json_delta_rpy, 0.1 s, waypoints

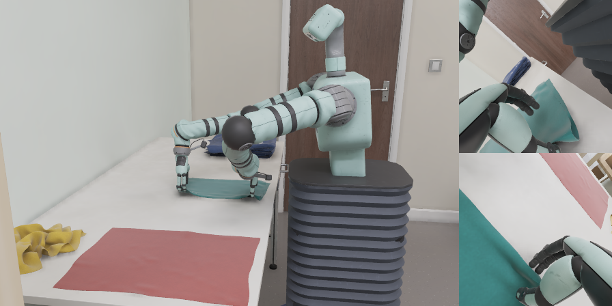R 567 17 837, 0 -31 -95, 0 95 -31, 31, tips 13 17 104, 18 61 105, 3 61 105. L 308 19 838, 0 -31 -95, 1 95 -31, 56, tips 13 -5 104, 18 -73 105, 3 -73 105. Base. Camera 167 1491 1359, 15 -96 -25, -99 -15 0

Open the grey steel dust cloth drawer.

{"right": {"position": {"x": 0.1, "y": -0.1, "z": 3.4}, "thumb": {"thumb_x": 0.2, "thumb_y": -0.4, "thumb_z": 0.0}, "index": {"index_x": -0.1, "index_y": 0.1, "index_z": 0.0}, "middle": {"middle_x": 0.0, "middle_y": 0.2, "middle_z": -0.1}}, "left": {"position": {"x": 0.4, "y": 2.0, "z": 2.9}, "rotation": {"roll": 0.1, "pitch": 0.1, "yaw": 0.0}, "thumb": {"thumb_x": 0.1, "thumb_y": -0.1, "thumb_z": 0.0}, "index": {"index_x": 0.7, "index_y": -0.5, "index_z": 0.0}, "middle": {"middle_x": 0.1, "middle_y": 0.6, "middle_z": -0.3}}}
